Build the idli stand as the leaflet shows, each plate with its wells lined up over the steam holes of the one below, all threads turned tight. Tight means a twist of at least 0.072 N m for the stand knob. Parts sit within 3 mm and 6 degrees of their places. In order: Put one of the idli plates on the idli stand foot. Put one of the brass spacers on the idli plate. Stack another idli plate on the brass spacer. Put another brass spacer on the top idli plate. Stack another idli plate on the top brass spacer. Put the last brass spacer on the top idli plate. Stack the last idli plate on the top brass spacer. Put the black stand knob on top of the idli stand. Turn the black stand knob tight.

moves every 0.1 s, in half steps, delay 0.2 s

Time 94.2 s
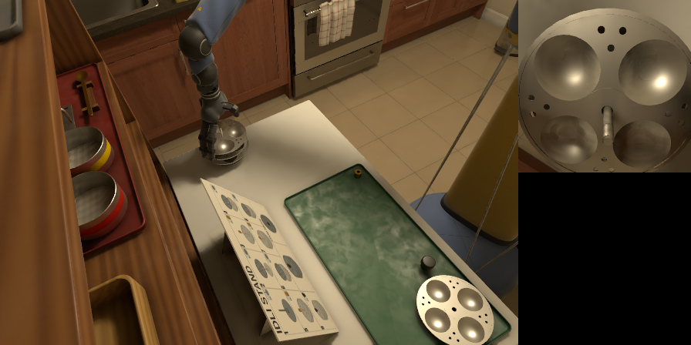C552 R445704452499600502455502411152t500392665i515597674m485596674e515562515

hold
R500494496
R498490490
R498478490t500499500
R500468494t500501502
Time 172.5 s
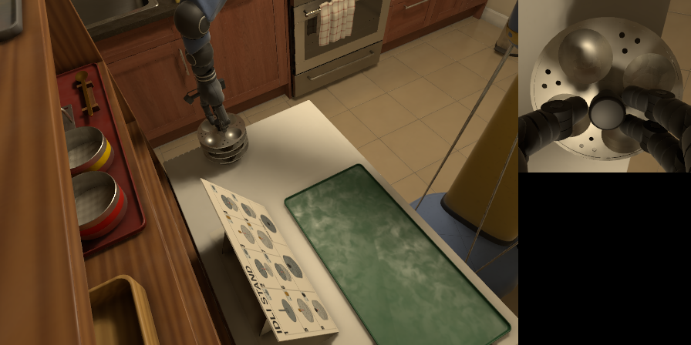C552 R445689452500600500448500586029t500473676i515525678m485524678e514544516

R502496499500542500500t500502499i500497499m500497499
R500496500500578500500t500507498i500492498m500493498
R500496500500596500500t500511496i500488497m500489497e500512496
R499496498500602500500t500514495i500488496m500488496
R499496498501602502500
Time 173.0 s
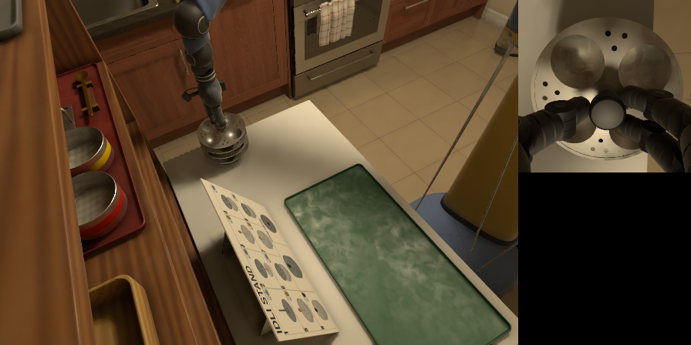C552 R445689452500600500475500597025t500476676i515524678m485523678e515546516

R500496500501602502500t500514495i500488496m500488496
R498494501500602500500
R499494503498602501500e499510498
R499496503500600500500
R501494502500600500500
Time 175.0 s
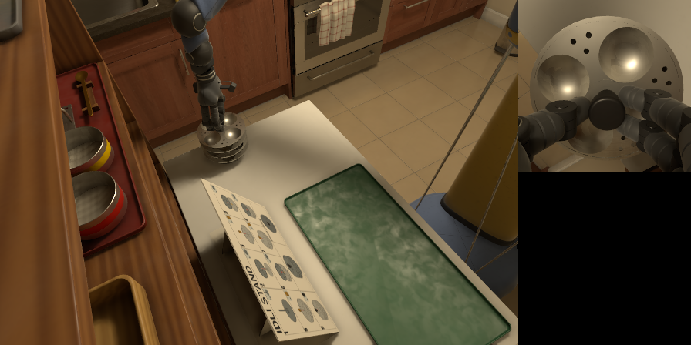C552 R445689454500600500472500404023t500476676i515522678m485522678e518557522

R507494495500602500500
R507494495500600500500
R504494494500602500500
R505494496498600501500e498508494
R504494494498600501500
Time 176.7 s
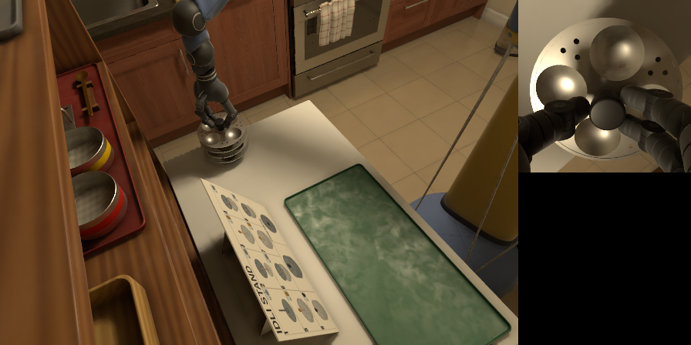C552 R446689453500600500407500536027t500475677i515524679m485524678e519561522

R503496503500398500500
R501496504500398500500m500504500
R501496502500398500500m500501500
R501496502500400500500e494492490
R503496501500398500500
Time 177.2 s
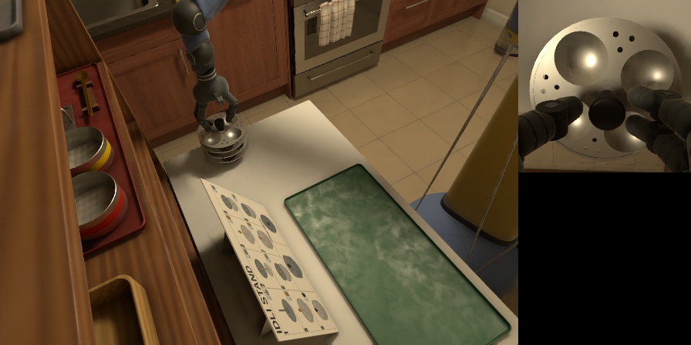C552 R446689453500600500413500451041t500468676i515531678m485532678e519559522

R500494500501398502500
R501496502501398502500
R501496502500398500500
R500496500500400500500e489492483
R499496498500400500500
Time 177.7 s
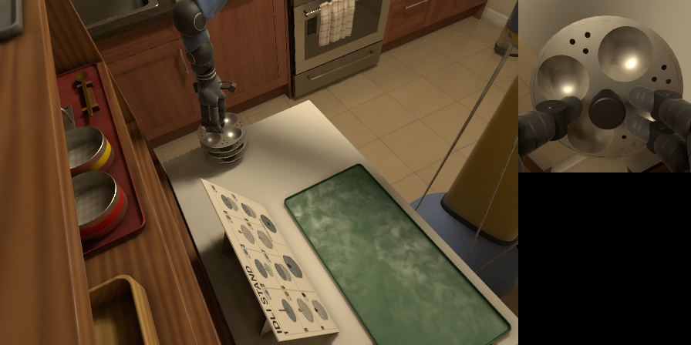C552 R445689454500600500487500401042t500468676i515531678m485532678e518557522

R501496497501398502500
R502498499501398502500
R501496497501398502500
R501496497502400499500e491494482
R500496496502400499500
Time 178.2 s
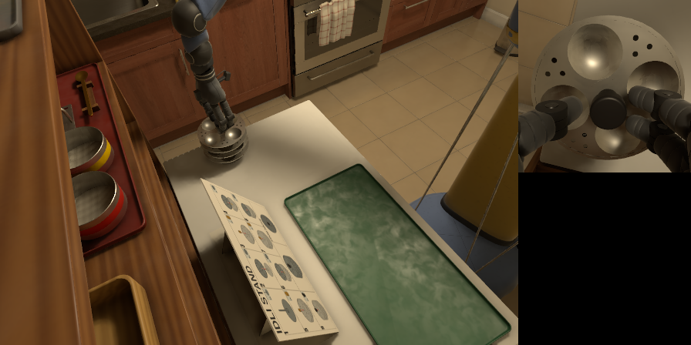C552 R444689454500600500571500430042t500468676i515531678m485532678e517554521

R500496496500398500500e492490484
R503496497500398500500
R504494499500400500500
R506496498501400502500
R506496498501398502500e493490488
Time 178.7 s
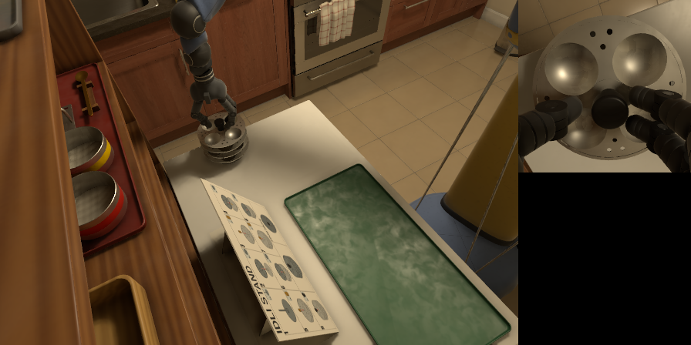C552 R444689452500600500599500514042t500468676i515531678m485532678e516552518

R505496496500398500500
R505496496500398500500
R506496498500398500500
R506496500500400500500e492488486
R506496500500400500500
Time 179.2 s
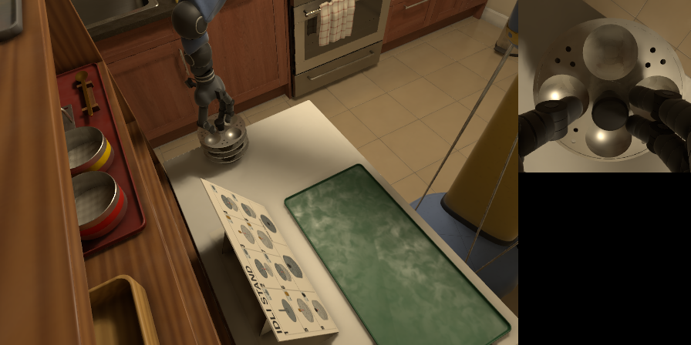C552 R444689452500600500549500587042t500468676i515531678m485532678e515549517

R508496499500398500500
R506496500500398500500
R504496500500410500500e494488485
R504496500500448500500
R504496500500482500500
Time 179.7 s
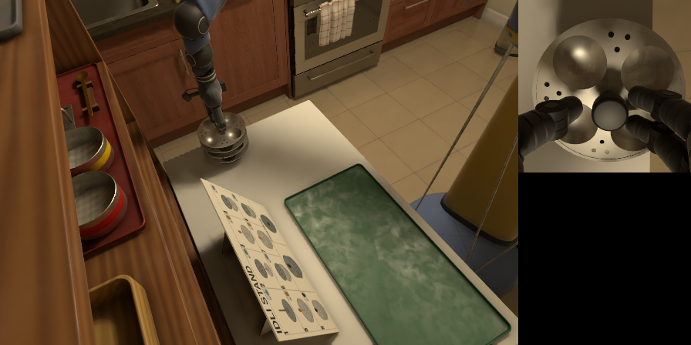C552 R445689452500600500461500592042t500468676i515531678m485532678e514545516

hold
hold
R503496503500502500500t500504500i500495500m500495500
R504496505
R503496503500502500500t500504500i500494500
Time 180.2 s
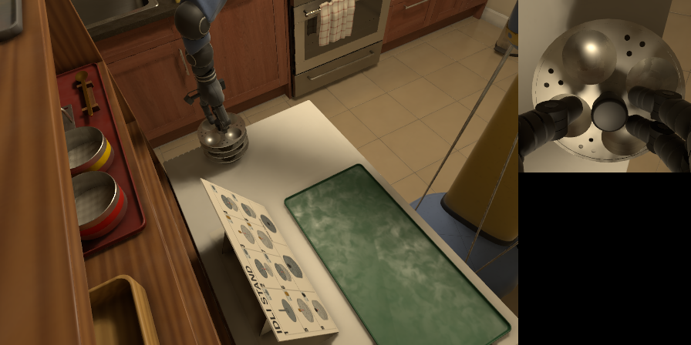C552 R445689452500600500447500585042t500468676i515531678m485532678e514544515

Rt500504500i500494500m500495500
R504496499501502502500t500504500i500495500m500495500
R504496500t500504500i500494500
R504496500500502500500t500504500i500500499m500495500
R504496499500508500500t500499500m500495500
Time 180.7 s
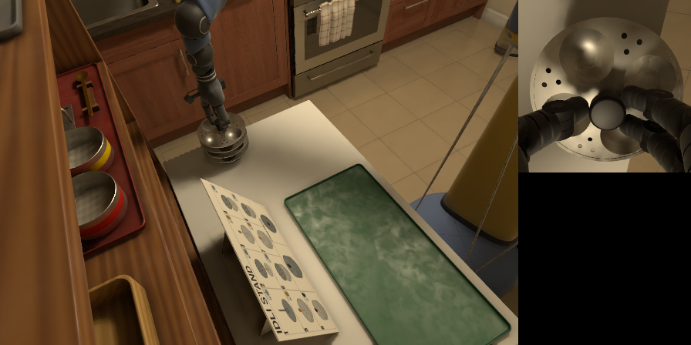C552 R445689453500600500449500586028t500474676i515524679m485524678e514544516

R502496499500540500500t500501500i500497499m500499500
R502496499500576500500t500505498i500492498m500496498
R500496500500596500500t500511497i500489498m500492497
R499496498500600500500t500515494i500487496m500489496
R500496500498598501500e496512495
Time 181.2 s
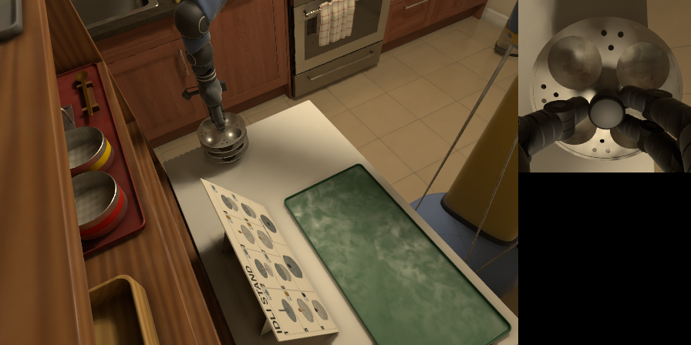C552 R445689453500600500484500599025t500475676i515523678m485522678e515545517

R500496500498598501500t500514495
R498496501500598500500
R499496503500600500500
R499496503501600502500
R501496504500598500500
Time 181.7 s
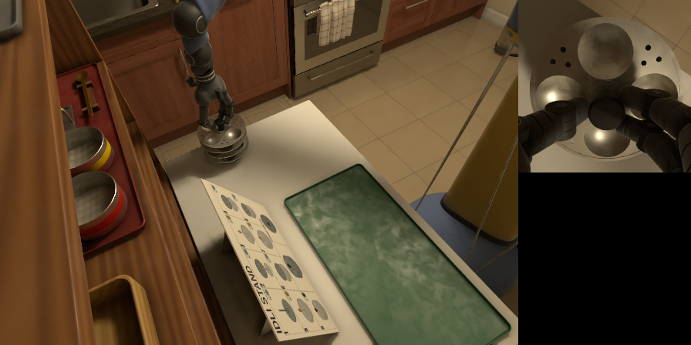C552 R445689453500600500567500575023t500476676i515522678m485521677e515548517

R501496504500598500500e499514496
R501496504500598500500
R502496506501598502500
R502496506500598500500e502510499
R503496507500588500500
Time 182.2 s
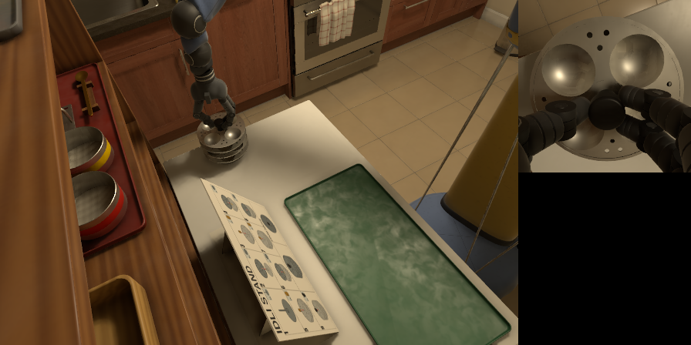C552 R444689453500600500600500495023t500476676i515522678m485521677e516552519

R504496505500578500500
R504496505501574502500
R506496504500572500500
R506496504500570500500
R506496504500572500500e499506496
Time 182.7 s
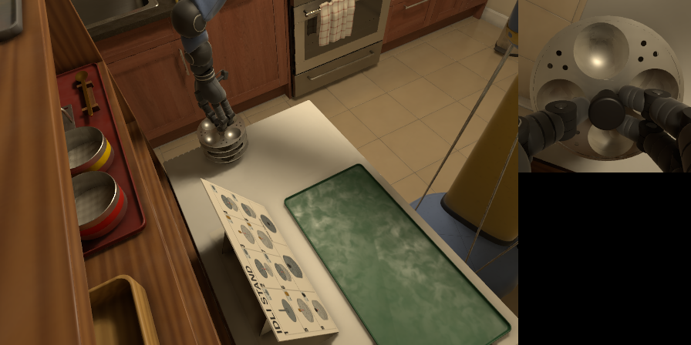C552 R444689454500600500569500428023t500476676i515522678m485521677e517554520

R505496502500572500500
R507496502500572500500
R507496502500570500500
R507496502500572500500
R507496502500572500500
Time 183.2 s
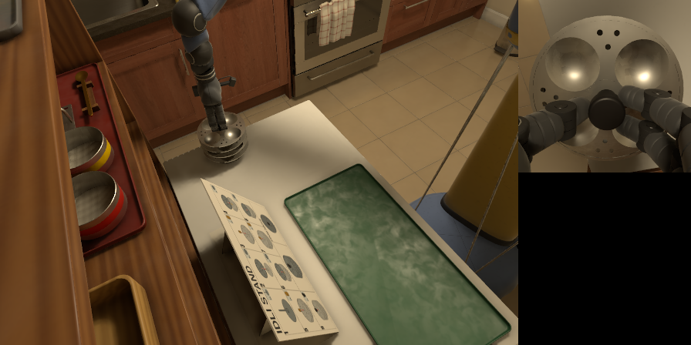C552 R445690454500600500511500401023t500476676i515522678m485521677e518556521

R507496502500572500500e498506494
R506496500500570500500
R508496499500570500500
R508496499500572500500
R506496498500572500500
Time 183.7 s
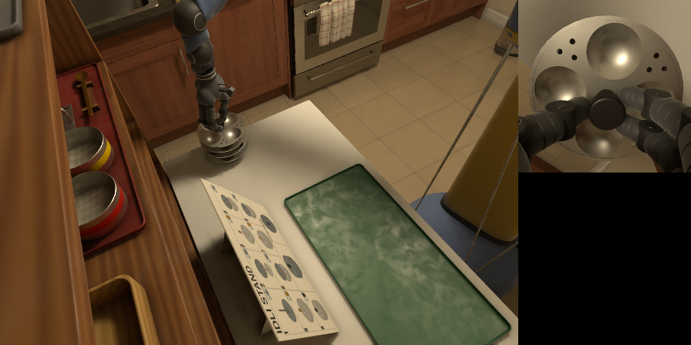C552 R445690454500600500448500414023t500476676i515522678m485521678e518557522

R506496498500572500500
R506496498500572500500e494506490
R505496496500572500500
R505496496500566500500
R506496498500542500500i500487496m500491498
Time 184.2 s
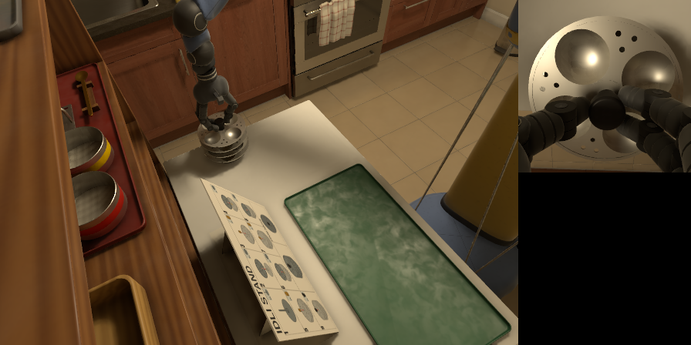C552 R446690454500600500407500464023t500476676i515522678m485521678e519559523

hold
R506496498500502500500
hold
hold
R503496497500518500500
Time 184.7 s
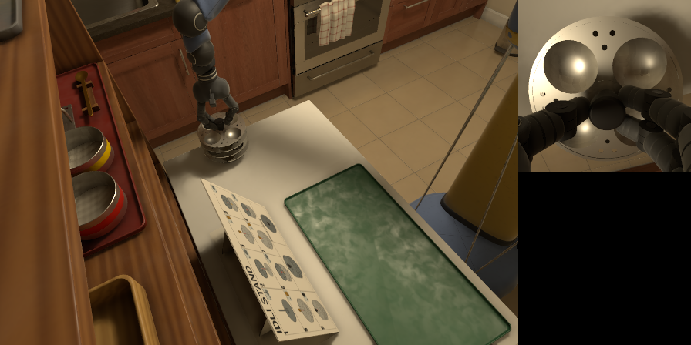C552 R446690454500600500401500489023t500476676i515522678m485522678e519559523

R505496496500536500500
R505496496500546500500
R505496496498544501500
R503496497498528501500
hold
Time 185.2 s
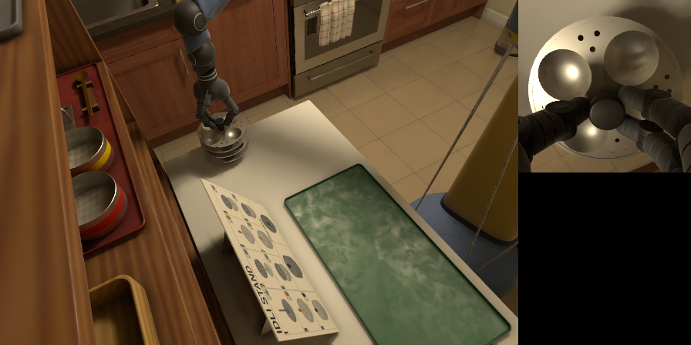C552 R446690454500600501401500515023t500476676i515522678m485522678e519560523

hold
Rt500510497i500490497m500493498
R503496497499498498500t500503499i500496499m500498499
Rt500499500i500501500m500501500
R503496497500492500500t500498500i500502500m500502500
R504496499500462500500t500497500i500503500m500503500
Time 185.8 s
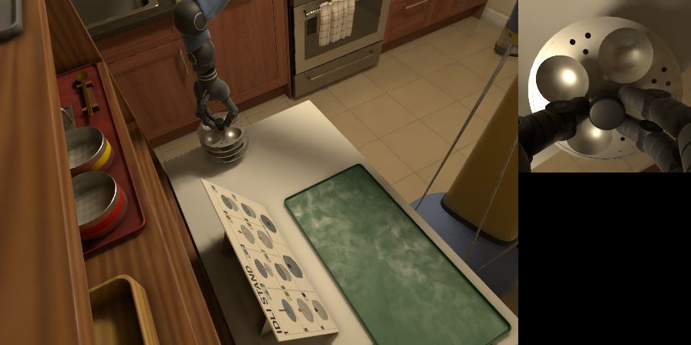C552 R446690454500600500403500523024t500476676i515522678m485522678e519561523

R504496500500432500500t500496500i500504500m500504500e495494491
R503496501500416500500t500493500i500508500m500509500
R503496501500414500500t500495500m500509500
R503498503500416500500m500506500
R501496502501422502500t500499500m500501500
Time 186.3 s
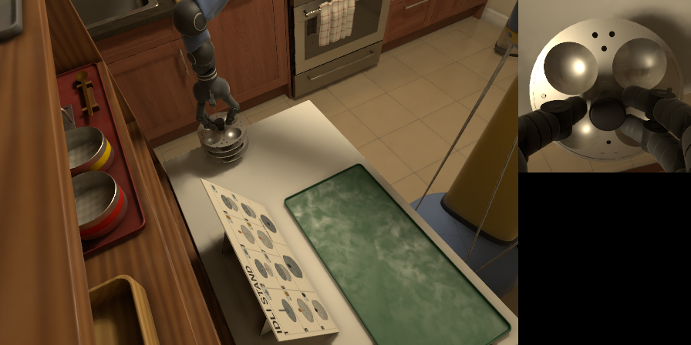C552 R446689453500600500401500483034t500471676i515527678m485527678e519559523

R503494501501448502500t500499500
R504496500500480500500
hold
R502496499
Rt500504500i500495500m500495500
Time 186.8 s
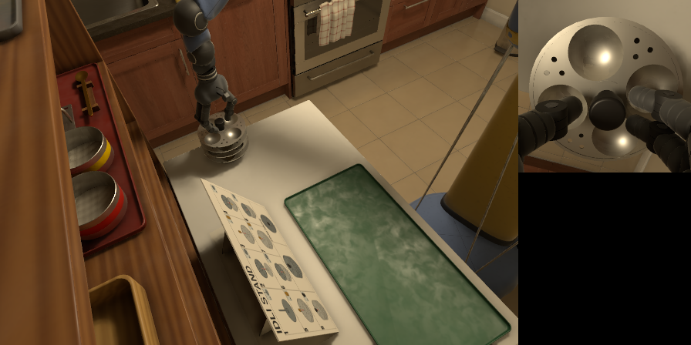C552 R446690454500600500424500435042t500467676i515532678m485532678e519559523

Rt500505500
R503496501500502500500i500495500m500495500
Rt500505500i500494500m500495500
Rt500505500i500495500m500495500
R504496499500502500500i500495500m500495500
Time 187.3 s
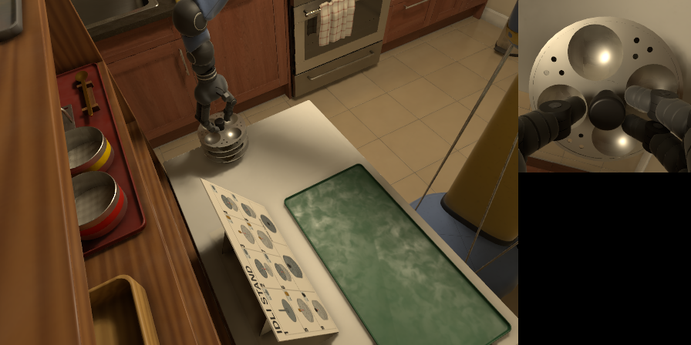C552 R446690454500600500424500435034t500471676i515528678m485527678e519559523

Rt500505500i500499500m500495500
Rt500502499i500497499m500498499
R504496499500504500500t500507498i500493498m500494498
R504498499500520500500t500512495i500489496m500490496e497500493
R504496499500536500500t500510496i500491497m500492497
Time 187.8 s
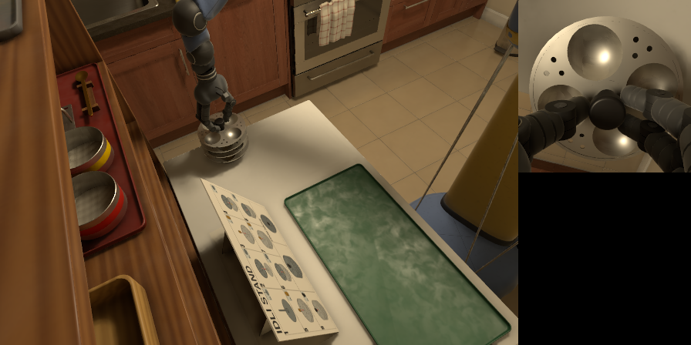C552 R446689454500600500423500436026t500475677i515524679m485523679e519559523

R504496499501544502500t500510497m500492498
R504496499501542502500t500512496i500491497m500491497
R504496499500526500500t500513496i500490497m500490497
Rt500514495i500488496m500488496
hold
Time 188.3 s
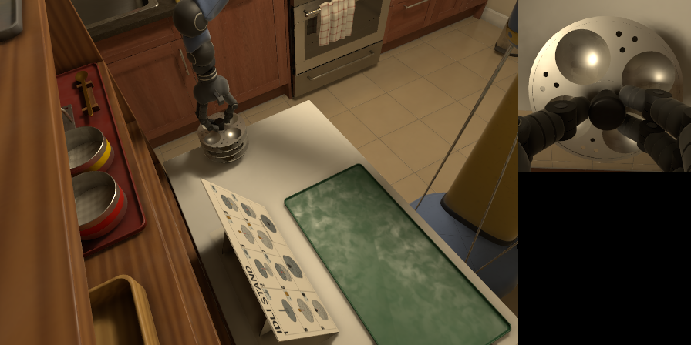C552 R446690454500600500408500461024t500476676i515523678m485522678e519559523

hold
R504496499500520500500
R504496499500540500500
R503496497500548500500
R503496497500544500500
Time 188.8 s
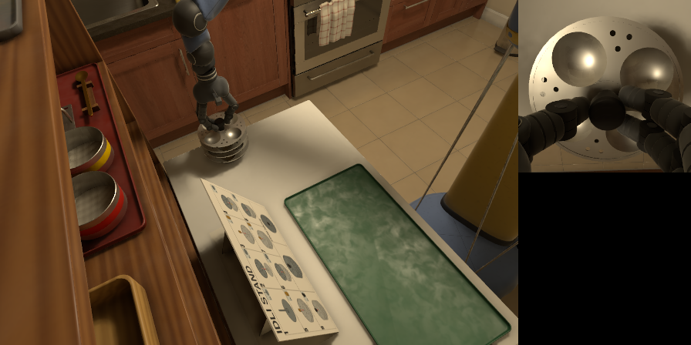C552 R446690454500600500405500470023t500476676i515522678m485522678e519559523

R503496497500528500500
hold
hold
R504496499500518500500e498498494
R503496497500538500500
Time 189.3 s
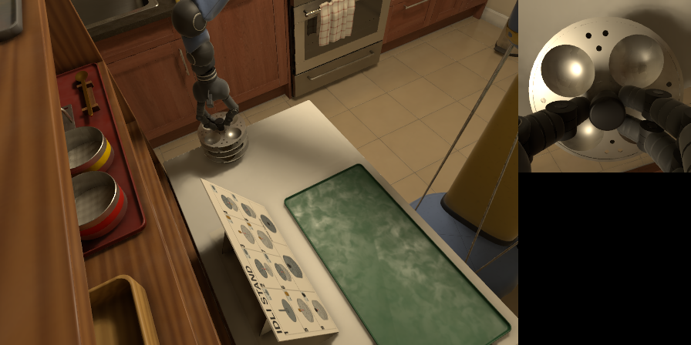C552 R446690454500600500400500499023t500476676i515522678m485522678e519561523

R503496497500548500500
R503496497501544502500
R503496497501528502500
hold
hold
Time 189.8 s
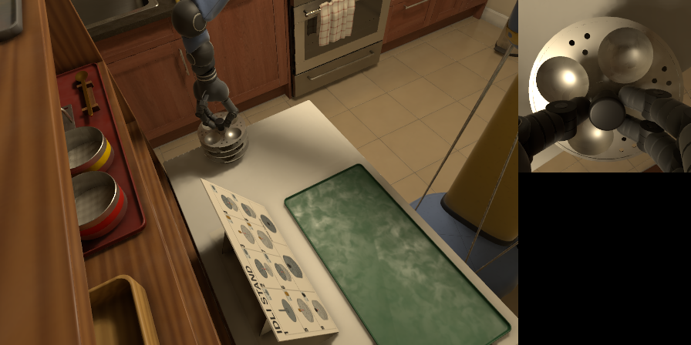C552 R446690453500600500404500529023t500476676i515522678m485522678e519561522

Rt500511497i500492498m500492498
R502496499498498501500t500504499i500497499m500497499
Rt500499500i500501500m500501500
R504496499500492500500t500498500i500502500m500502500
R504496499500460500500t500497500i500503500m500503500
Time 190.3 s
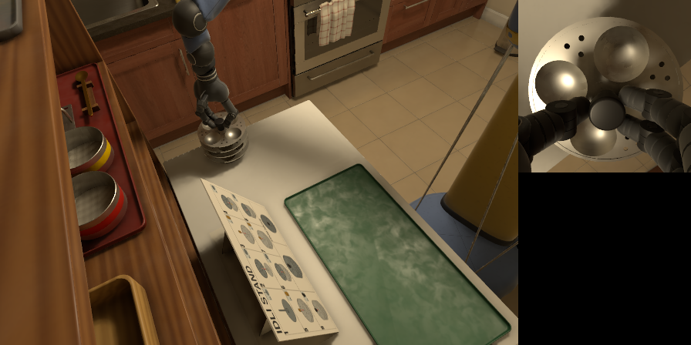C552 R446690453500600500406500533024t500476676i515523678m485522678e519561523

R503496501500426500500t500496500i500504500m500504500
R503496503500408500500t500493500i500507500m500508500e495492493
R503496503500404500500m500507500
R501494502500404500500m500504500
R501496504500412500500
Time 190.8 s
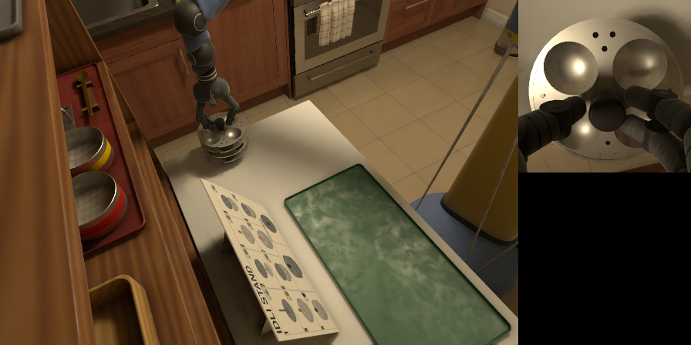C552 R446690454500600500402500481037t500470677i515529678m485529678e519560523

R503498503501444502500
R503498501501478502500
hold
hold
Rt500504500i500496500m500495500
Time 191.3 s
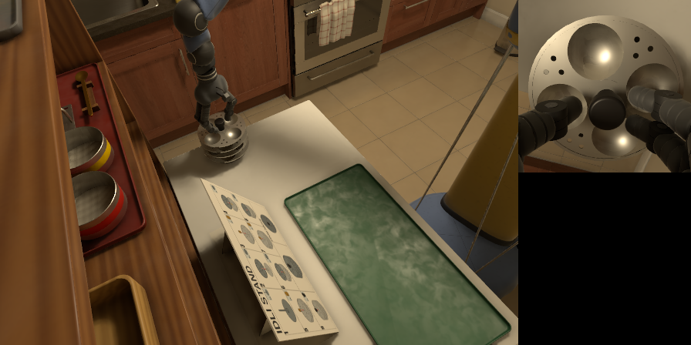C552 R446690454500600500424500435042t500467677i515532678m485532678e519558523

R506496500t500505500i500495500
R506496500500502500500t500505500i500495500m500495500
Rt500505500i500495500m500495500
R502496499500502500500t500505500i500495500m500495500
Rt500505500i500495500m500495500
R504496499500502500500t500505500i500495500m500494500
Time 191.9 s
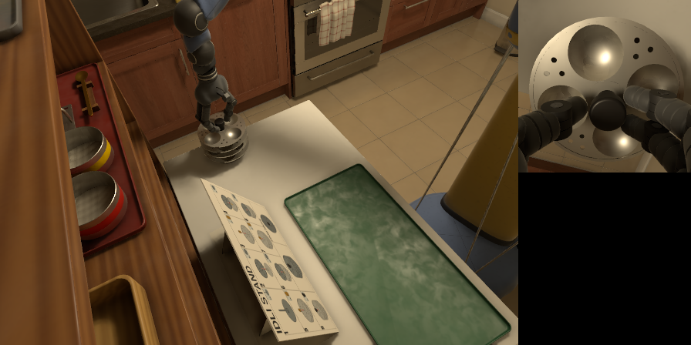C552 R446690454500600500423500436031t500473676i515526678m485526678e519558523

R504496500500504500500t500502499i500498499m500498499
R504496500500518500500t500508497i500494498m500494498
R504496499500536500500t500513495i500490496m500490496
R504496499500544500500t500514495i500489496m500488496e497504493
R504496499500542500500t500514495i500488496m500487496
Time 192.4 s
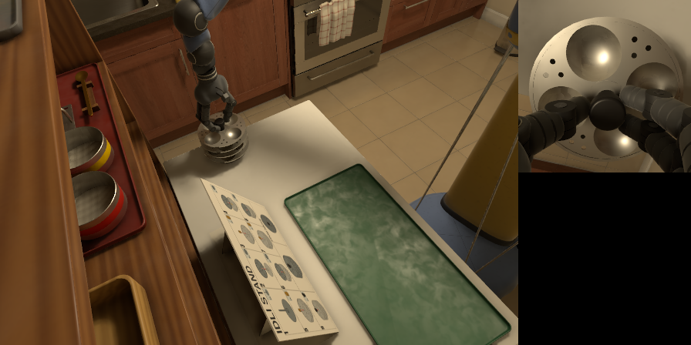C552 R446690454500600500420500440026t500476677i515523678m485524679e519559523

R504496499500526500500
R504496499500510500500m500488496
hold
hold
R504494499500520500500
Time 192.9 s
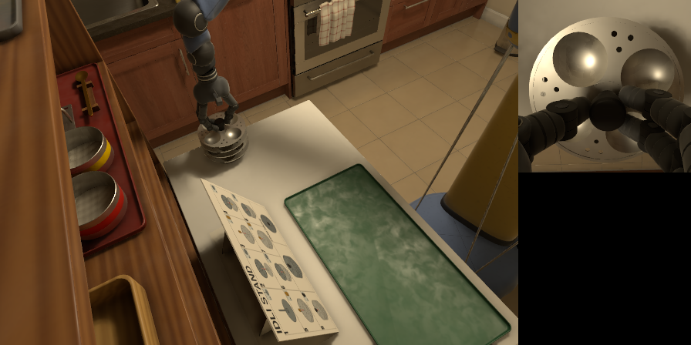C552 R446690454500600500406500465023t500477676i515523678m485523678e519559523

R504494499500540500500
R504496499500548500500
R504496499500544500500
R504494499500528500500
hold
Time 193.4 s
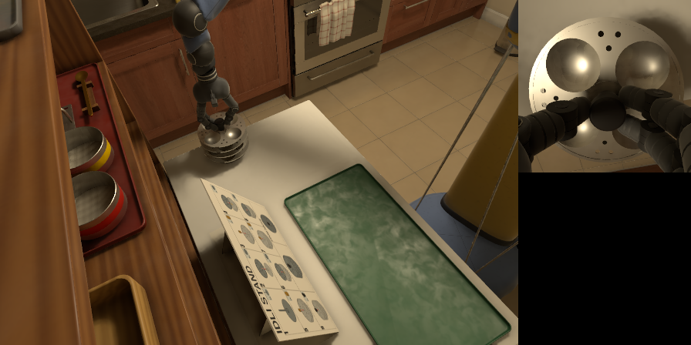C552 R446690454500600500401500487023t500477676i515522678m485523678e519560523

hold
R504496499500520500500
R504496499500538500500e497502493
R503494497500548500500
R503496497500544500500
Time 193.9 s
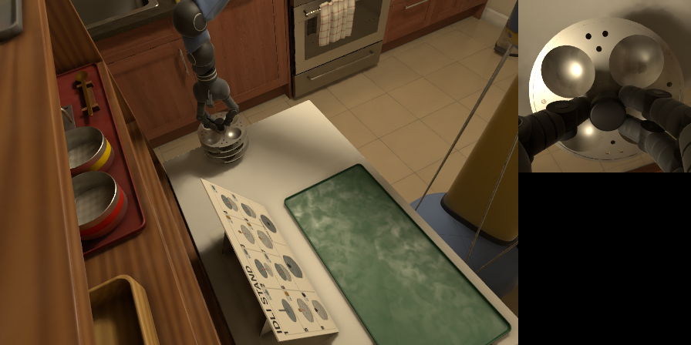C552 R446690453500600500400500504023t500477676i515522678m485523678e519561523

R504496499500528500500
hold
hold
Rt500510496i500492497m500491497
Rt500503499i500497499m500497499
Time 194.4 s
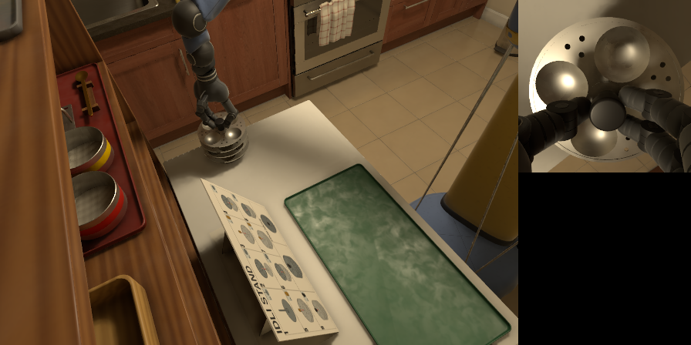C552 R446690453500600500406500533023t500477676i515523678m485523678e519561522

Rt500499500i500501500m500501500
R504494499500492500500t500498500i500502500m500502500
R504496500500458500500t500497500i500503500m500503500
R503496501500422500500t500496500i500504500m500504500
R503496503500406500500t500493500i500507500m500507500e495494491
R501496504500402500500t500494500
R501496502501402502500i500504500m500503500
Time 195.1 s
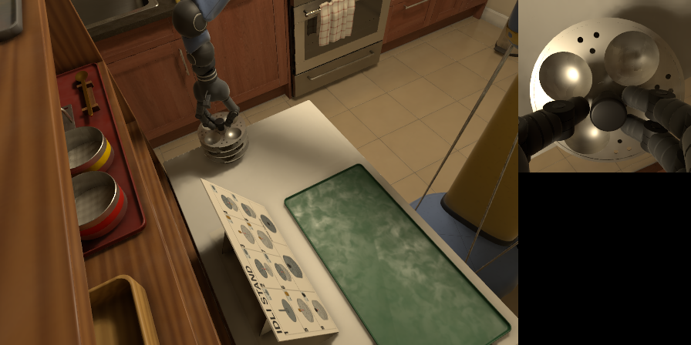C552 R446690453500600500400500505031t500473676i515526678m485527678e519560523

R503498501500402500500t500498500i500501500
R501496502500402500500e495492491
R501494502500402500500
R501494502500402500500
R501496502500402500500
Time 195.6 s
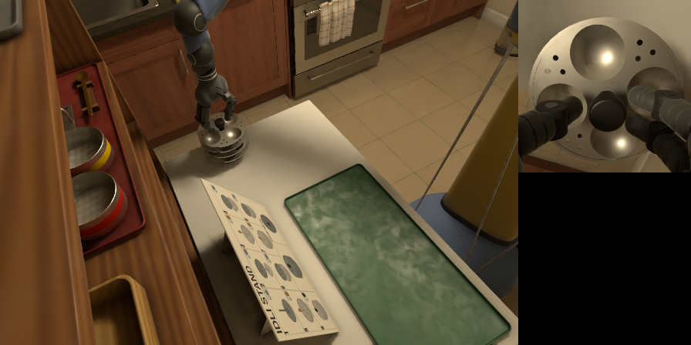C552 R446690454500600500433500426042t500467676i515532678m485532678e519558522

R500498500500402500500e492492486
R499496498501402502500
R499496498501400502500
R502496499500402500500
R501496497500402500500
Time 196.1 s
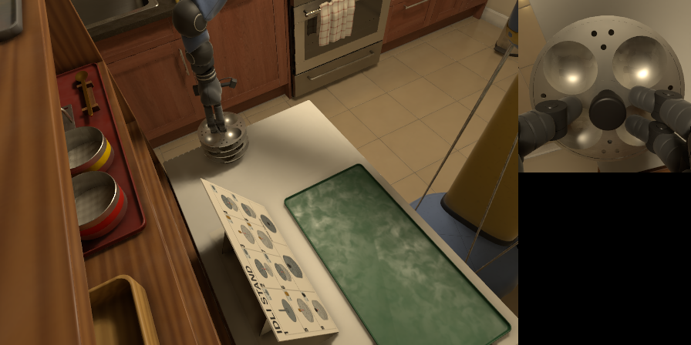C552 R445690454500600500516500401042t500467676i515532678m485532678e518555521

R501496497500402500500e492496486
R501496497501402502500
R500494496501402502500
R503496497501400502500e490492485
R503496497500398500500
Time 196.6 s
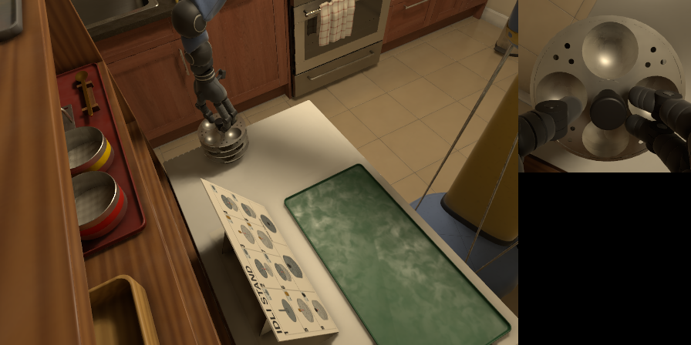C552 R444690454500600500587500451042t500467676i515532678m485532678e517554520

R504496499500396500500
R506496498500398500500
R505496496501398502500e492490486
R506496498501398502500
R506496498500398500500
